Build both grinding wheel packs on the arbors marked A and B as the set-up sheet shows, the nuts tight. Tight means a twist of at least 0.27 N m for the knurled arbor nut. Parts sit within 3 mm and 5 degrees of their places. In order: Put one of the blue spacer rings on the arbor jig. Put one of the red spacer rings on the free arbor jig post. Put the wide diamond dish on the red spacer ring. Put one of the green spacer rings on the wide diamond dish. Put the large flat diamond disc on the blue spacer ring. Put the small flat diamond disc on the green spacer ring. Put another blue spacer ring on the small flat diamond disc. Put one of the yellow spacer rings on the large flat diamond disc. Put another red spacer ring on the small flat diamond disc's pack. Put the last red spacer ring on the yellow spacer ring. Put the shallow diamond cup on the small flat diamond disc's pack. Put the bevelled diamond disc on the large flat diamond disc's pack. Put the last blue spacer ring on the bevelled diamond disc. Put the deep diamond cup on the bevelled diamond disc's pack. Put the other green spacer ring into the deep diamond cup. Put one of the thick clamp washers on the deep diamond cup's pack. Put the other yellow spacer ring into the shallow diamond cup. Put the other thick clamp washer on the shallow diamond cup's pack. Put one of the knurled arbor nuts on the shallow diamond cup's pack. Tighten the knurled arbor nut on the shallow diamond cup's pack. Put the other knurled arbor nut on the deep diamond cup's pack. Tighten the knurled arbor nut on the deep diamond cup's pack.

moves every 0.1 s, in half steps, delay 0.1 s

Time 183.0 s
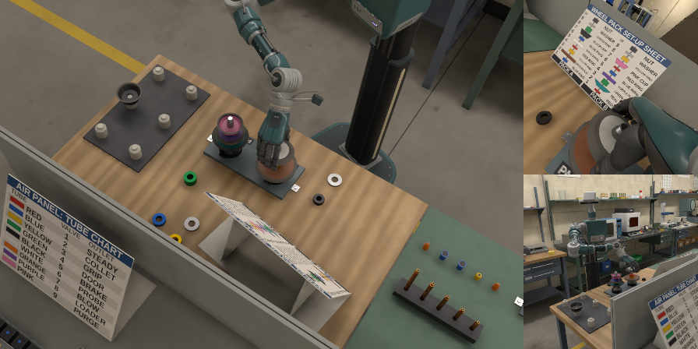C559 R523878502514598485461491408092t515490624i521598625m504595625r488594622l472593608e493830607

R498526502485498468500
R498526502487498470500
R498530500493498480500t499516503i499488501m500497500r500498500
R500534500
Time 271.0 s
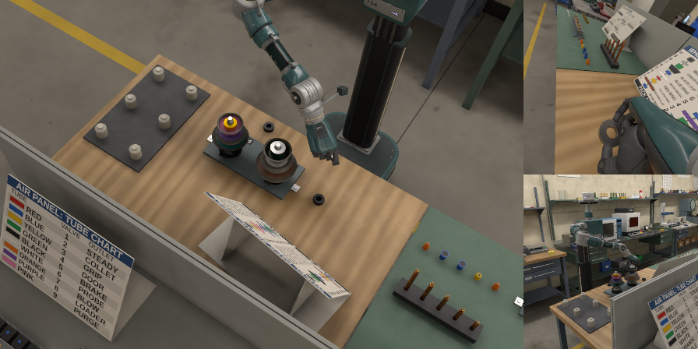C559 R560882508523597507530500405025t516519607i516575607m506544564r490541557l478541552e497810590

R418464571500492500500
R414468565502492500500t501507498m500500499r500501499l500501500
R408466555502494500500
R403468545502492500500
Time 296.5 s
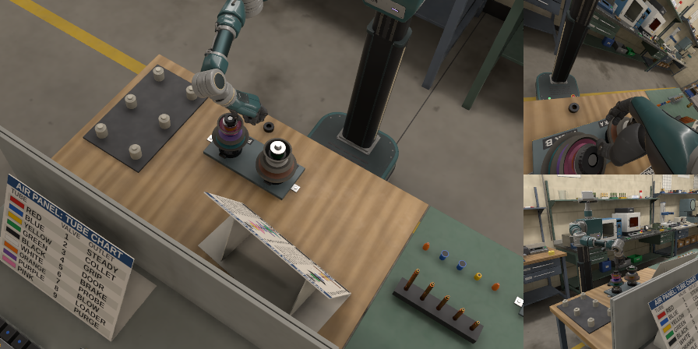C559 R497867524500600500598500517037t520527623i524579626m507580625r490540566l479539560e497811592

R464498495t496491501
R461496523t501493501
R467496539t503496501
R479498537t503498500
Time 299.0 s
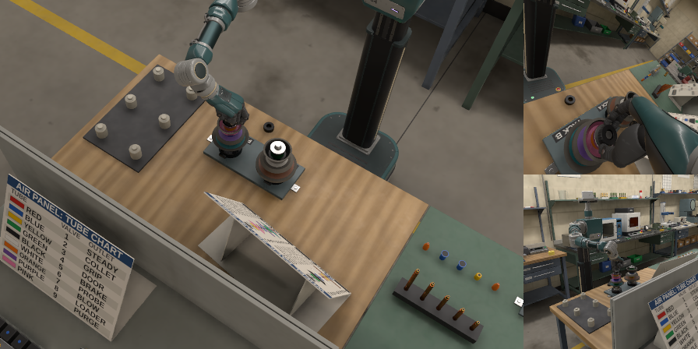C559 R486868526500600500598500479030t514523625i524567626m506570625r490540566l479539560e491812602

R504500500500540500500t503520494i498488496m499491497
R502500500498540502500t504521493i498487496m499490496r500500497l501501497
R502500500498540502500t505524492i498487496m499489496r500500497
R502498500498530500500t506525492i498486496l500500498
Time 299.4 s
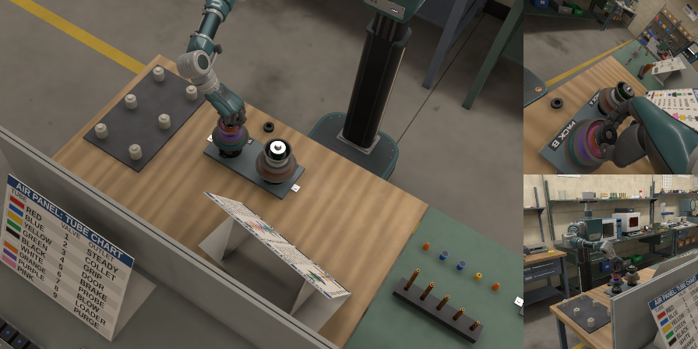C559 R486868526500600500588500452026t513525624i524565625m506567624r490540563l479539556e488811611

R502498500500520500500t506525492r500500497l500500498
R502498498500514500500l500500498
R502498500500514502500
R502498500498514502500t507525492r500501498l500501498
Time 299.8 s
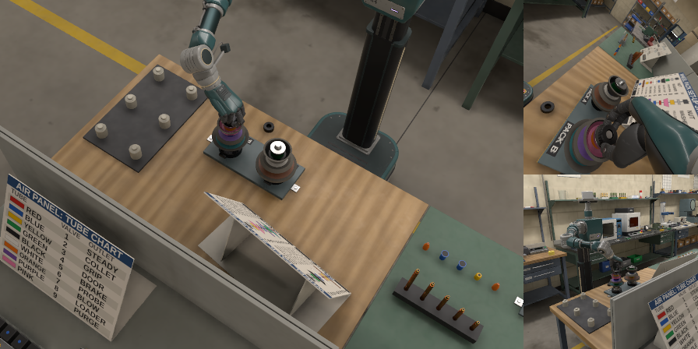C559 R486868526501600500579500439025t513526624i525564625m505566624r490540559l479540554e486811616

R502498500500514502500
R502500500500514500500
R502500500500514500500t508525492i496486495r499501499l500501499
R502498500500514502500
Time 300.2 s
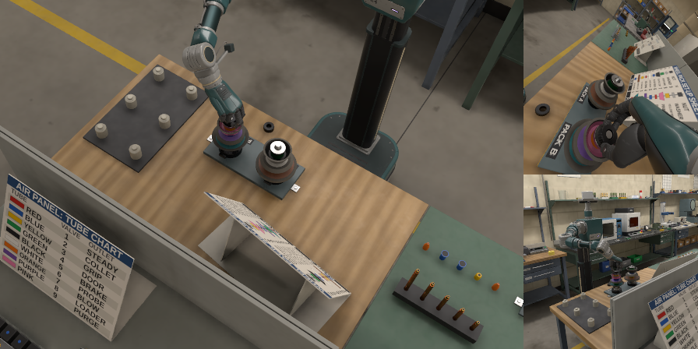C559 R486868526501600500573500432025t513526624i525564625m505566624r490541557l479541552e486811618

R502498500500514502500
R502498500500514500500r500502499
R502498500500516500500
R502498500500514502500
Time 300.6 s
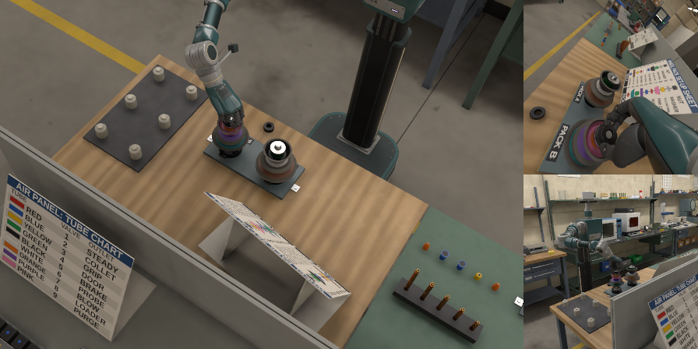C559 R486868526501600500566500425025t514525624i524565625m505566624r490542556l478542551e485811621

R502498500500514502500
R502498500498514500500e498494512
R502498500498514500500
R502498500500514502500
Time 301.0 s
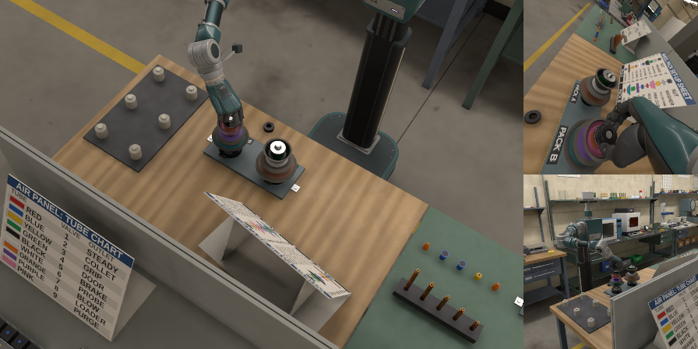C559 R486868526501600500559500419025t514525624i524565625m505566624r490543556l478542551e485811623

R502498500500514502500
R502498500500516500500
R504498500500496500500
hold
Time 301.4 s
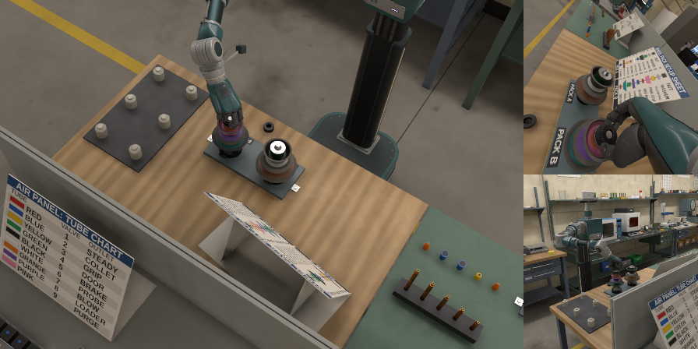C559 R486868526500600500552500414025t513525624i524565625m505566624r490543556l478542551e484810625

hold
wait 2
Rt508534486i497481493m500487494
R504498502500502500500t508535485i497480492m500486494
R504498502500516500500t508536485
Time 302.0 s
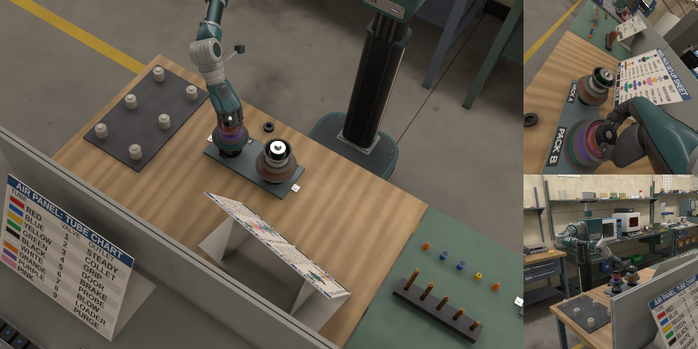C559 R486868526500600500555500417025t514525624i524565625m505566624r490543556l478542551e484810624

R504498500500530500500
R504498500500538502500
R502498500500540502500
R502498500500542500500
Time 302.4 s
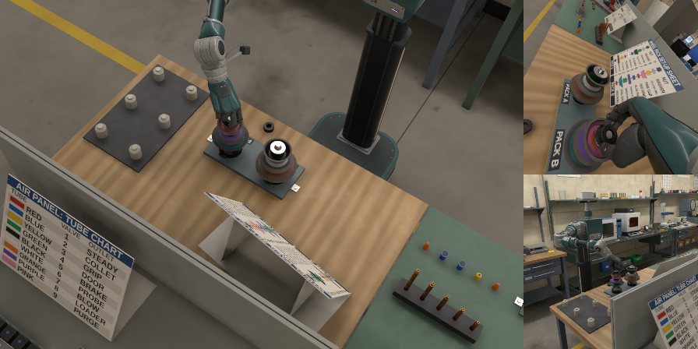C559 R486868526500600500542500409024t513526624i525564625m505566624r490543556l478542551e484809627

R502498500500542500500e497484518
R502498500500542500500
R500498500498540502500
R500498500498542500500t513535485m500485494
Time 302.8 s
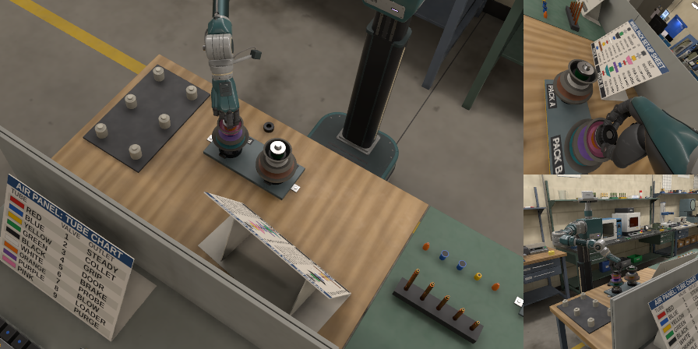C559 R487868526500600500515500401024t511526624i525564625m505566624r490543556l478542551e483806630

R500498500500540500500
R500498500500532500500e500492500
R500498500500522502500t515535485m500484493
R502498500500516500500
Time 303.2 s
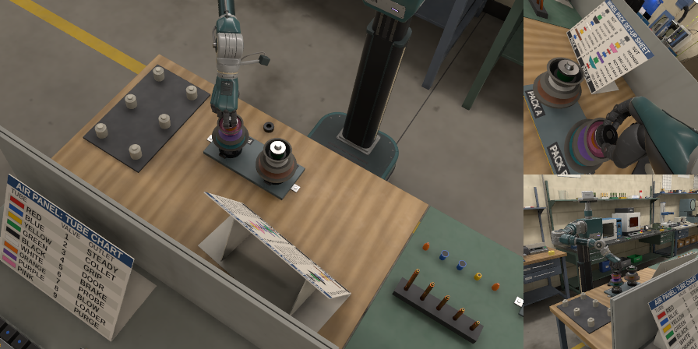C559 R487868526500600500491500400024t512526624i525564625m506566624r490543556l478542551e483805632

R502498500500516500500
R502498500500516500500
R500496500500516502500t515536484i495480492
R500498500500516500500
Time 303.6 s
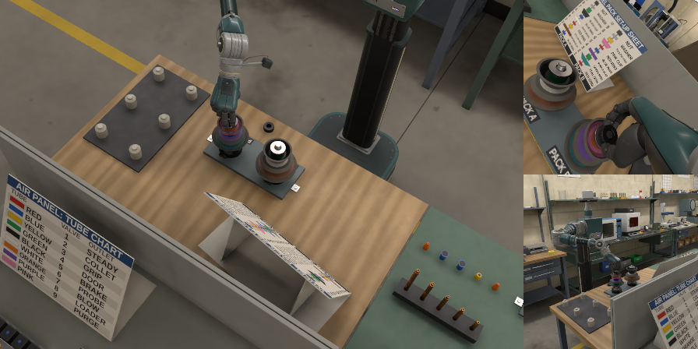C559 R487868526500600500481500402024t511526623i525564625m507567624r490543556l478542551e483804631

R500498500500516500500
R500496500500516500500t517536484
R500498500500516500500
R500498502500516500500
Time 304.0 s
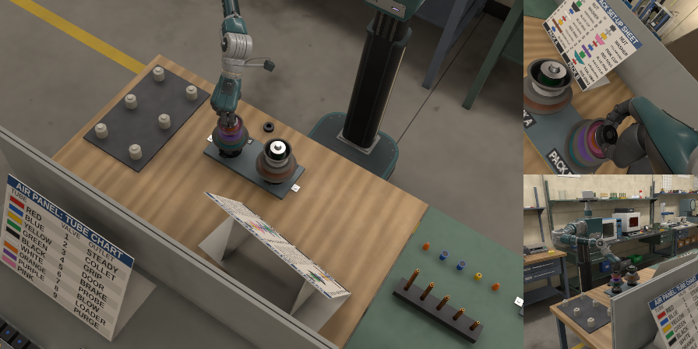C559 R487868526500600500473500404024t511526624i524564625m507567624r490543556l478542551e483805631

R500496502500516502500
R500496500500518502500e500496490
R500496502500518500500t518537484m498483493
R498496502500516500500
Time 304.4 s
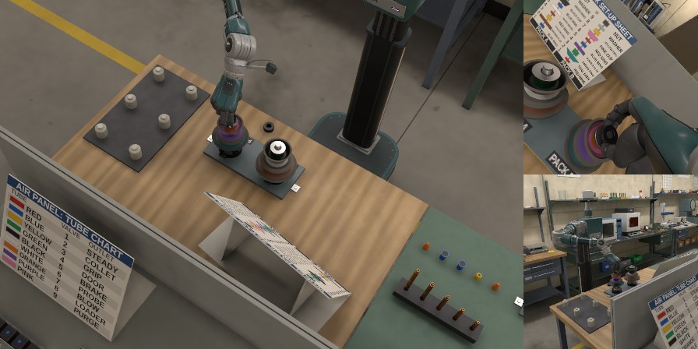C559 R487868526500600499464499407024t511526624i524564625m507567624r490543556l478542551e483805630

R498496502500516500500
R504498502500498500500
hold
hold
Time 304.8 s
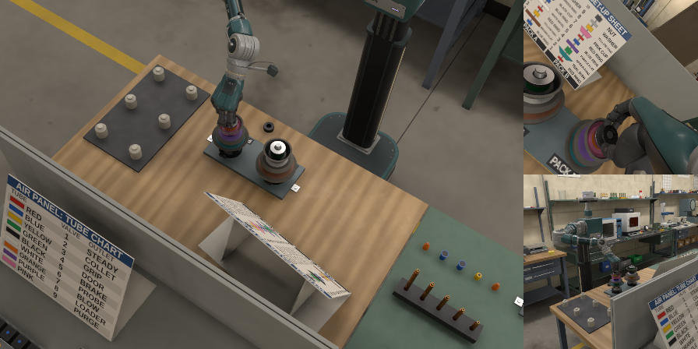C559 R487868526500600499460499408024t512526624i524564625m505567625r490543556l478542551e483805630

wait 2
Rt513527490i497485495m500488495
Rt504508498i499496499m500496499
Rt500499500i500501500m500501500
R502498500t501499500i500501500m500501500
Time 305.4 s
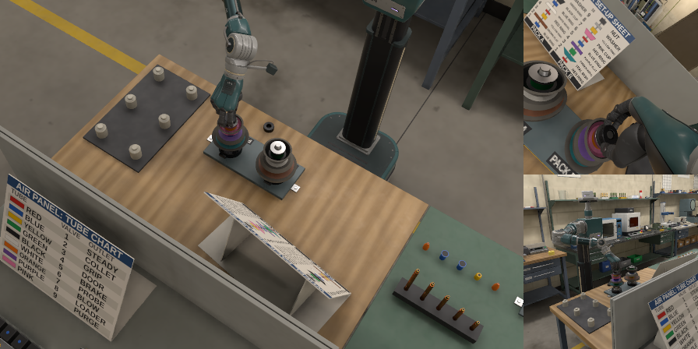C559 R487868526501600499462500407025t512526624i524565625m505567625r490543556l478542551e483805630

Rt501498500i500502500m500501500
Rt501498500i500502500m500502500
Rt501494500i499506500m500506500r500499502l500499501
Rt502494500i499508500m500506500r500497503l501498503
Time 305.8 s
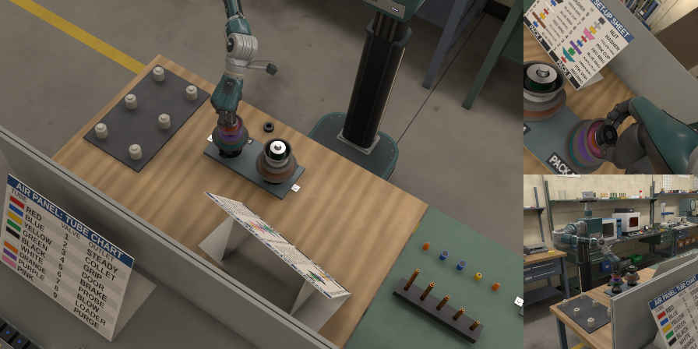C559 R487868526500600499461499408031t512523624i525568625m505570625r490543556l478542551e483805630

Rt502497500i499506500m501503500r500497505l501498506
Rr500499506l500500504
Rl500500502
R500498500r500499503l500500502
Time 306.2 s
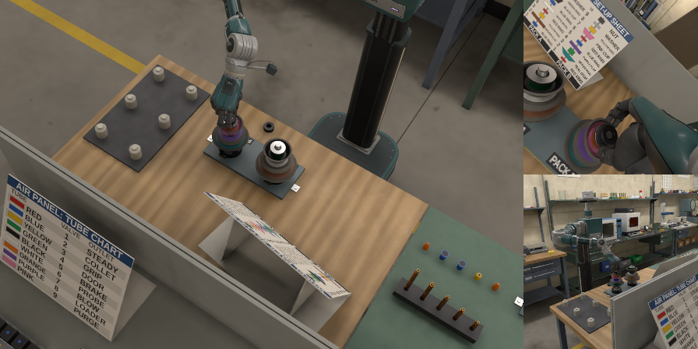C559 R487868526500600499461500408041t514518624i523575625m506575625r490540561l479540556e483805630

R496498500502494502500r500500502
R496498500502474502500r500500502
R500498500502452502500l500500502
R502498500500440500500r500500501
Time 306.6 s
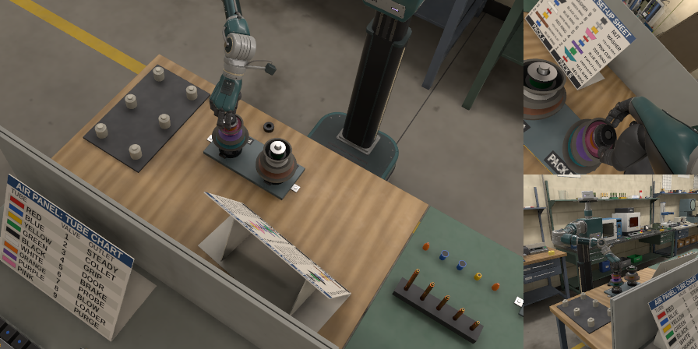C559 R486868526500600500467500405041t515519624i523575625m506574625r490540565l478540558e483804630

R502498500500442500500r500500501
R502498500498462500500l501499501
hold
hold
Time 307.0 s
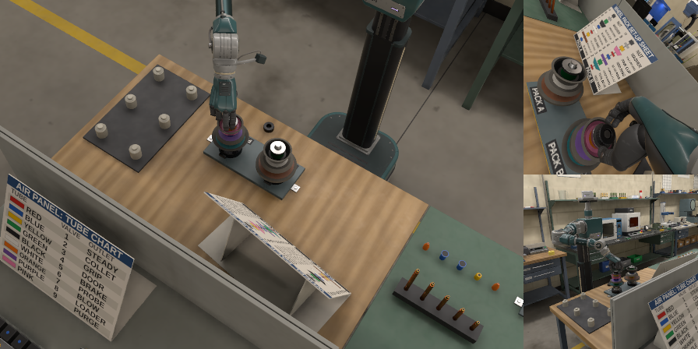C559 R486868526500600500502500400041t515519624i523575625m506574625r490540566l478539560e483805631

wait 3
R504500500
R504500498
hold
R504500500
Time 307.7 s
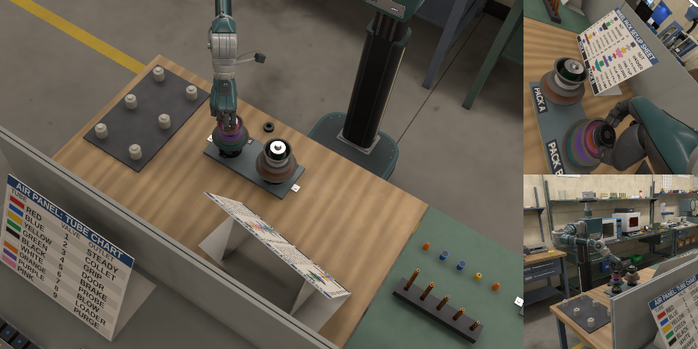C559 R486868526500600499503499400041t515519624i523575625m506574625r490540566l479539560e483805631

hold
hold
R504498502t500502501i500497500m500497500
R506496504t500504501i500495500m500495500
Rt500504500
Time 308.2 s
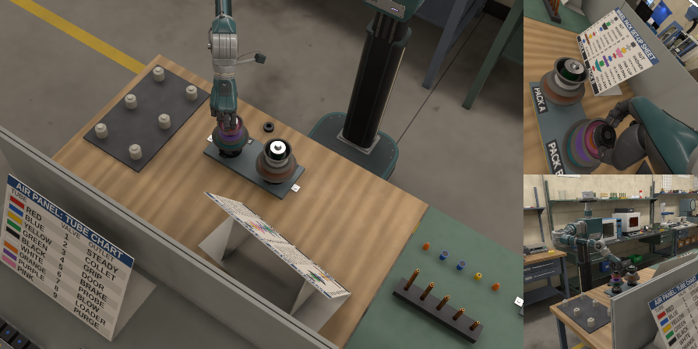C559 R486868526500600499503499400039t515519624i523573625m506573625r490540566l479539560e483805631

Rt500505500i500495500m500495500
Rt500505500i500495500m500496500
R504500500502502500500t501500500i500495500m500496500
R504500500502514500500t500501500i500499500m501500500
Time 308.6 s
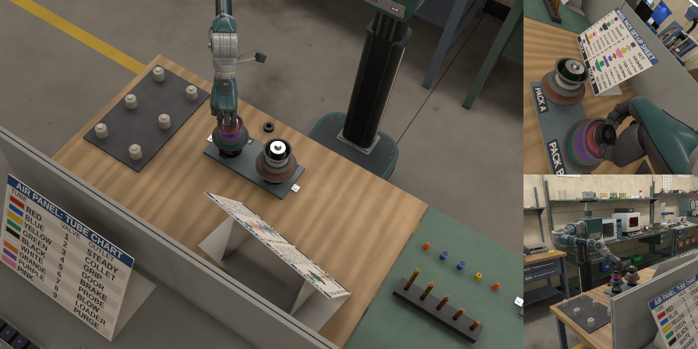C559 R486868526500600499503499400029t515523625i523568626m506568625r490540566l479539560e483805631

R504500502500530500500t501516496i499494498m500494498r500500499l500501498e500492500
R504498502498538500500t503531490i498487496m499488495r500500497l500500497
R504498502498540500500t505540483i498481493m499482492l501500497
R502498500500540500500t506537484r500500497l501500497
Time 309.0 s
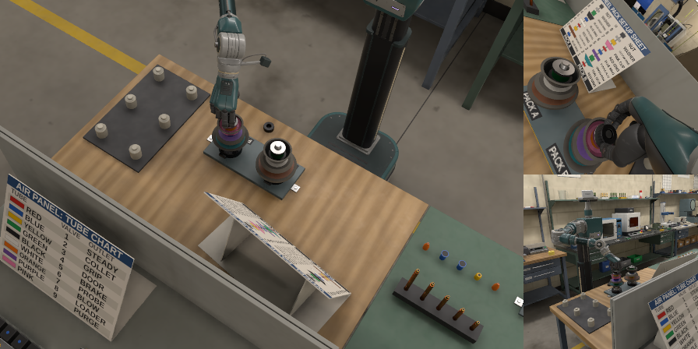C559 R486868526500600500484500401025t513526624i524566625m506567625r490540564l479539558e483804631

R502498500500540502500t508537484i497480493m499481491r500500497
R502496500500540502500i496481494r500500497l500500498
R500496500500542500500t512537484m498480491r500500497l500500498e500498484
R500496500500542500500
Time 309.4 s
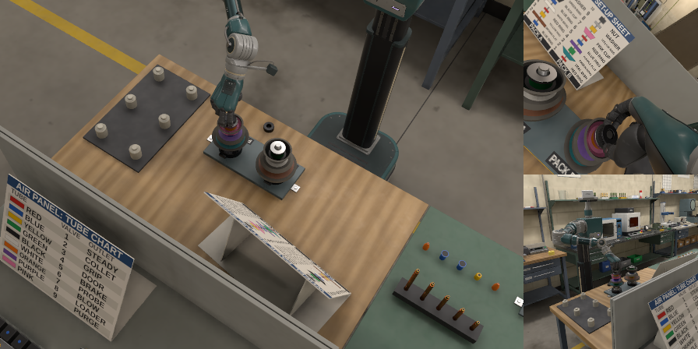C559 R487868526500600500458500409023t508527623i525564625m506567625r490540561l479539555e483805630

R500496502500542500500t515537484r500501497l500501498
R498496502500542500500t518538484l500501498
R498496502500540502500
R500496502500532502500t519538483i496483493r499501498l500501498
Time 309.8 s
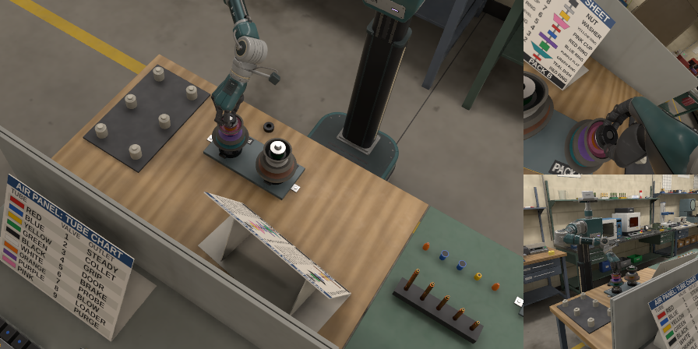C559 R487869526500600500435500424023t508527624i525564625m505566625r490541558l479540552e484805626

R500496502500522500500
R500496504500518500500
R500496504502516500500t520539482i496483493r500502499l500501500
R502498502500498500500
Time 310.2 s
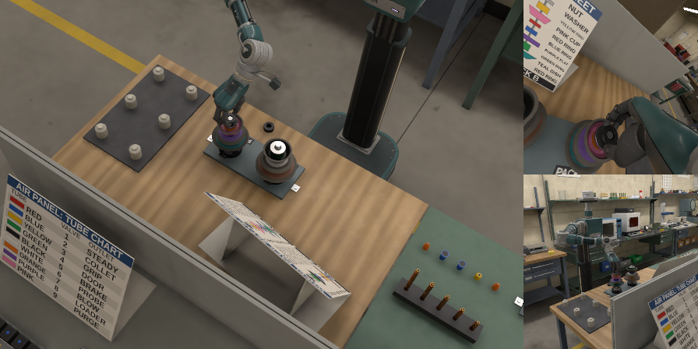C559 R487869526500600499426499433023t507527623i525563625m505567625r490541556l478541551e484806623

R502498502t522539483
hold
hold
Rt521539482i496481493
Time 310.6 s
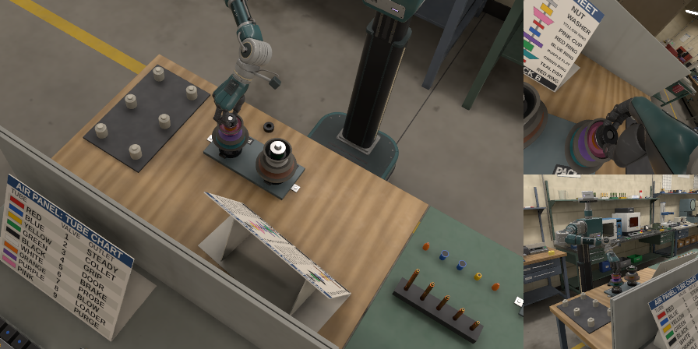C559 R487869526500600499428499430023t509527624i525564625m505567625r490543556l478542551e484806624

Rt515528490i497487495m500485494
Rt505509499i499496499m500495499
Rt499500500i500501500m500501500
Rt500499500i500502500
Rt501499500i499502500m500502500
Rt501498500i499502500m500502500
Rt502494500i499506500m500506500r500499502l500499501
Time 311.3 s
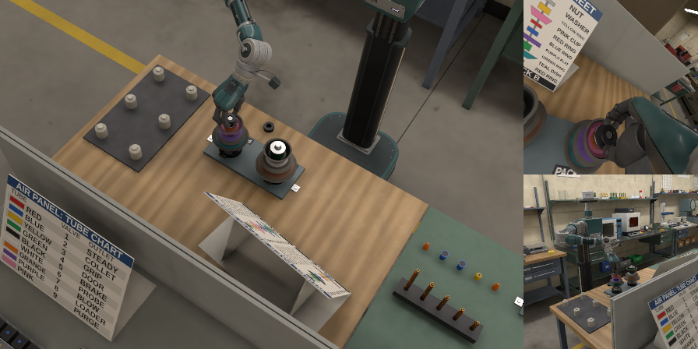C559 R486868526500600499427499431029t508524624i525567625m505569625r490543556l478542551e484806624

Rt505493500i499509500m500507500r500498504l501498503
Rt505496500i499506500m501504500r500499503l501498506
Rt504499500r500499506l500500504
Rl500499502
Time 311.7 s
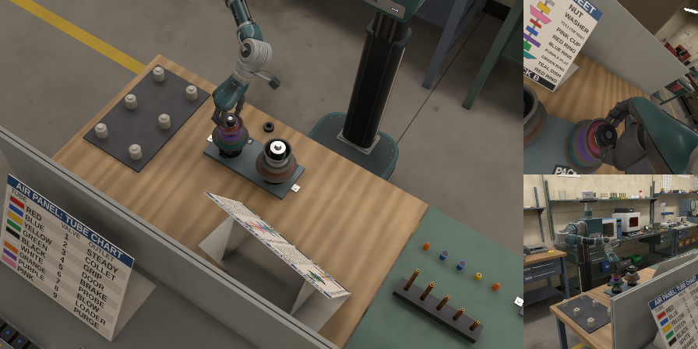C559 R487868526500600499427500432042t512518624i524575625m506575625r490541559l478540554e484806624

R500498502502498500500t502501500m500499500r500500504l500500502
R498496502502494500500r500500502
R498496502502474502500r500500502
R502498502502452502500l501500501
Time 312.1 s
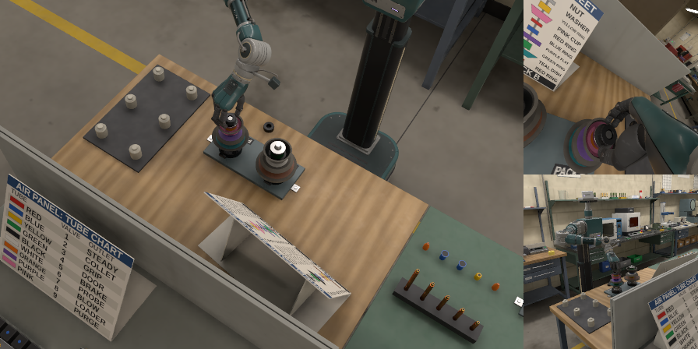C559 R486868526500600500428500430041t515519624i524575625m506575625r490541564l478540558e484806624

R502500502502438500500
R502498502500442500500r500499501l500500501
R502498500498464500500l500499501e498490516
hold
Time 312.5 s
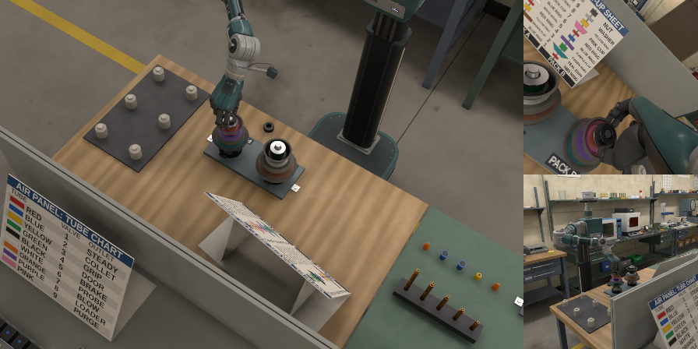C559 R486868527500600501457501410041t515519624i524575625m506574625r490541565l479540559e483805629

hold
R504498500500500500500
R502498502
hold
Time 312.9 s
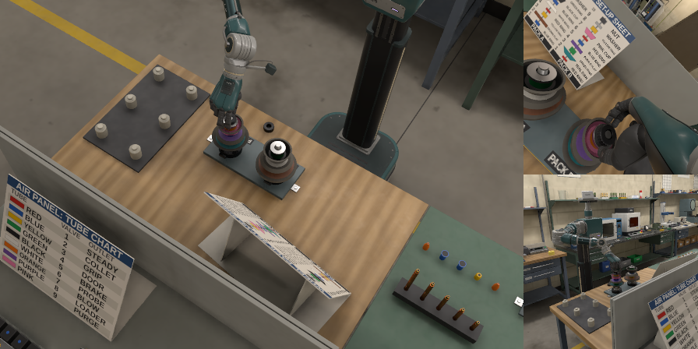C559 R486868526500600500463500407041t515519624i524575625m506574625r490540566l478539559e483804630

Rm500499500
R504500500t500504500i500495500m500495500
Rm500495500
Rt500504500i500495500m500495500
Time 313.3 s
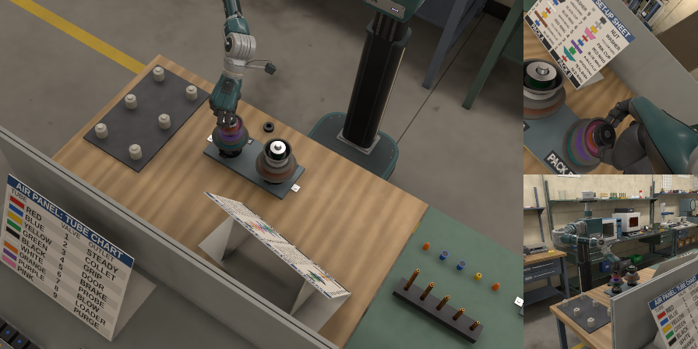C559 R486868526500600500463500407039t515519624i524574625m506573625r490540566l478539559e483804630

R504500502t500503500i500495500m500495500
Rt500503500i500495500m500495500
Rt500504500i500495500m500495500
Rt501507499i499496499m500496498
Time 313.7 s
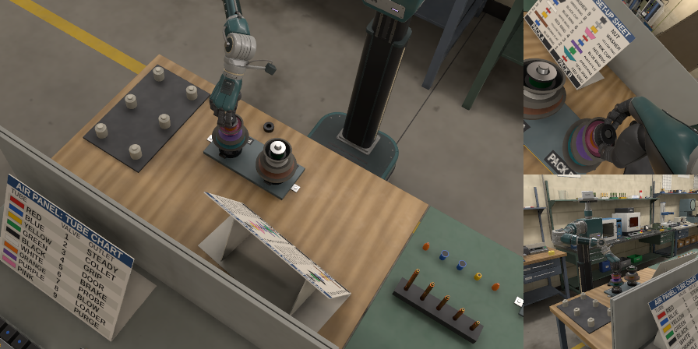C559 R486868526500600500463500407029t515523624i524568626m506567626r490540566l478539559e483804630

Rt502522494i498490497m500490495r500501498l501501498
Rt504535487i497483494m499484492r500500497
Rt504537485i498481493m499482492r500500497l501500497
Rt504537485i498480493m499481492r500500497l500500498
Rr500500497l500500498
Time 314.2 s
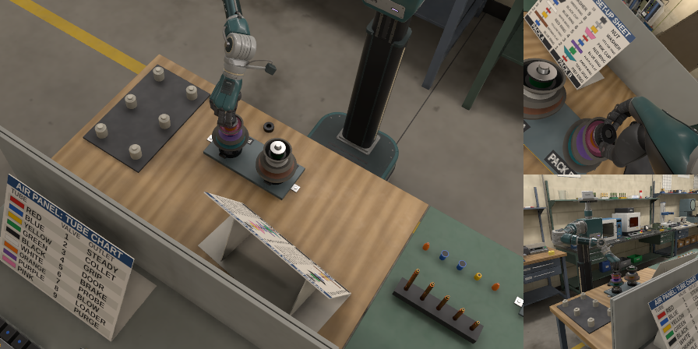C559 R486868527500600500463500407025t515526624i524566625m506565625r490540563l479539557e483804630

Rr500500497l500500498
Ri496480493r500500497l501501498
R504498500500508500500
R504498500500524500500r500501497l500501498
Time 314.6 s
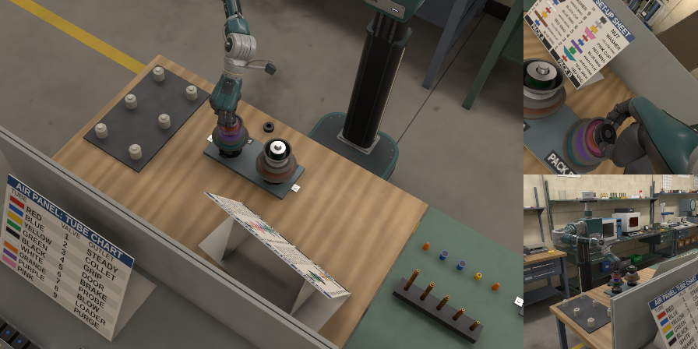C559 R486868527500600500463500407024t515526624i524566625m506565625r490540560l479540554e483804630

R504498500500536500500
R502498502500540500500
R502498502500540500500t508537484r499501499l500501498
R500498502500540502500
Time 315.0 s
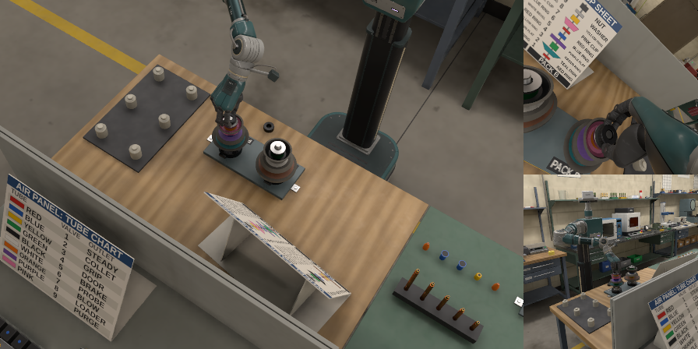C559 R486868526500600500443500418024t510526624i524565625m506566625r490541557l479541552e483805628

R500498504500542502500
R502498504500542500500t513537485m499480491r500501499
R500496504500536500500t516537484
R500496504500526500500
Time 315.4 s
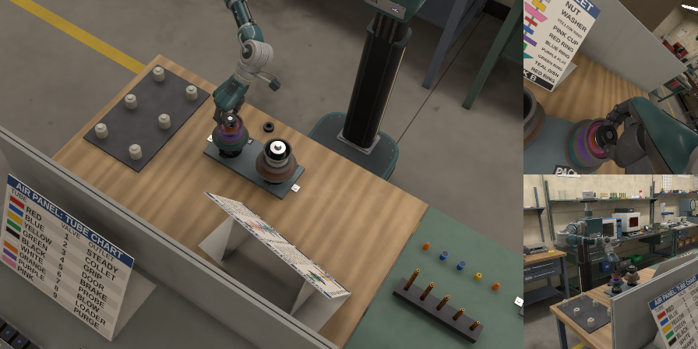C559 R487869526500600500423500436023t506527623i525564625m506566626r490542556l478542551e484806623

R500496506500518500500
R502496504502516500500t519537484r500501499e502496486
R502496504502516500500
R502496504502516500500
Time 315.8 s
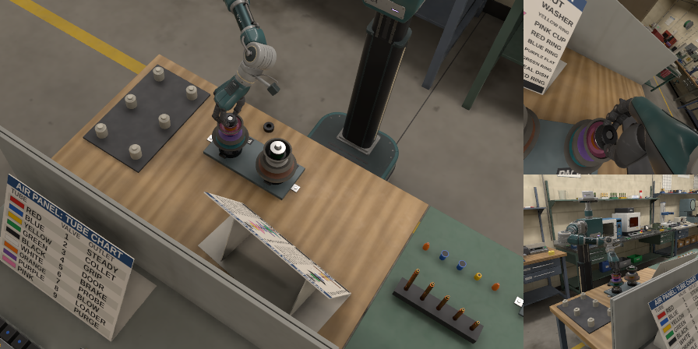C559 R486869526500600500416500445023t507527623i525564625m506566625r490543556l478542551e485807620

R502498504500516500500t519537483m500479490
R504498502500516500500
R506498498500514500500t516537483i495478491m500484492
R506498496500514500500
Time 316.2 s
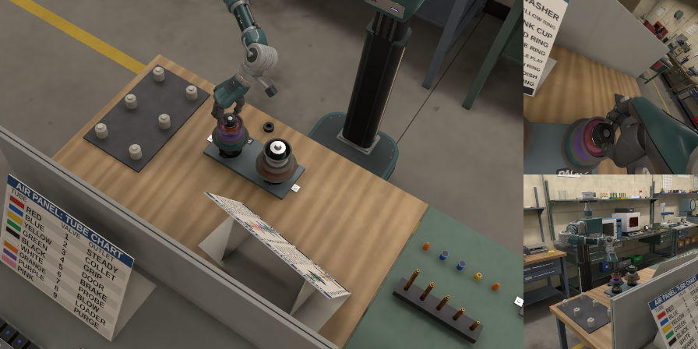C559 R485869527500600500411500454022t512527624i525566625m507563625r490543556l478542551e485807619

R506496496500514500500
R506496496500514500500
R508496496500520500500t517537483i497478492
R508496494500530498500
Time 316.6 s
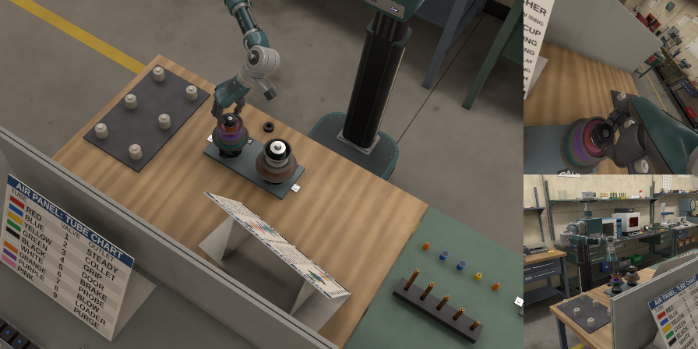C559 R485869528499600500407500463021t512527624i522566625m507561624r490543556l478542551e486807616

R510496492500528498500t516537483m498487494e509498468
R510496490498516500500
R508496490498504500500i497477491m499491496
hold
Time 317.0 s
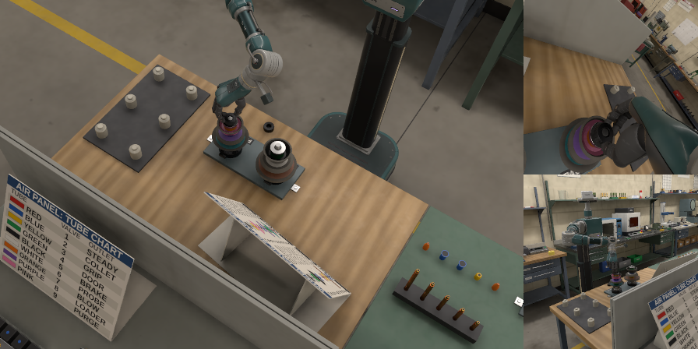C559 R485869528499600501403500477018t512528623i524566625m505557623r490543556l478542551e487807612

Rt517536483m501494497
R504500498500500500500
hold
hold
hold
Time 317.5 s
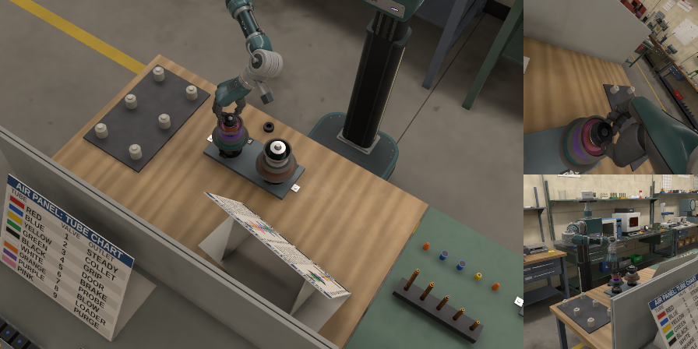C559 R485869529499600501403500477018t513528623i524566625m506557623r490543556l478542551e487807613

Rt513530488i496480493m500495498
Rt506512497i498492498m500498499
Rt500499500i500501500m500501500
Rt500499500i501501500
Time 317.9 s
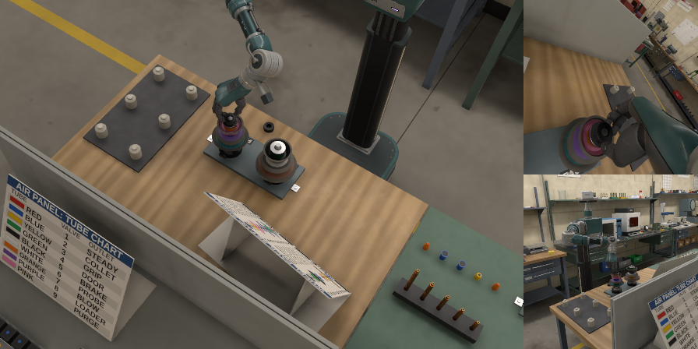C559 R485869529499600501403500477019t513527624i523567625m506557623r490543556l478542551e487807613

Rt501499500i501502500m500502500
R506498496t502499500i500502500m500503500
Rt502496500i500505500m500508501r500500501l500500501
Rt503492500i500508500m500516502r500498504l500499504
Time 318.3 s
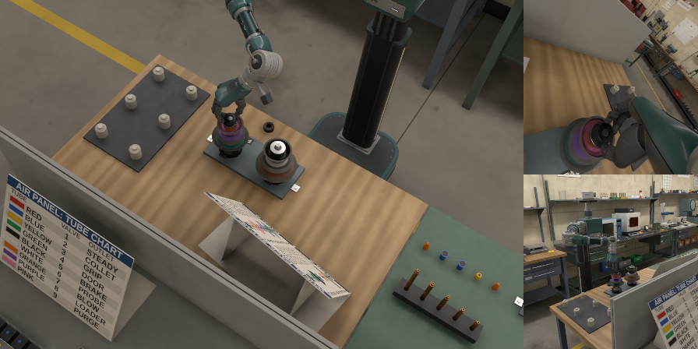C559 R485869528500600501403500477025t512525624i524569625m506560623r490543556l478542551e487807613

Rt503492500i500505500m501518502r500497505l501497504
Rt502496501i500502500m501511502r500498506l500499504
Rt500500501m500502501
R506498498l500500502
